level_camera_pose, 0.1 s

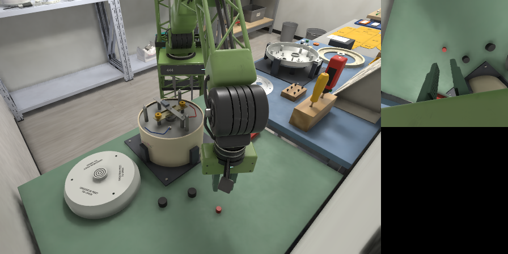R 81 482 325, 0 100 1, -100 0 -7, 26. Base. Camera 585, 0 66 75, 100 0 0
R520621331500600501400500493026 B500500500

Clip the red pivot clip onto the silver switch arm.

R520633331500600500400500500026
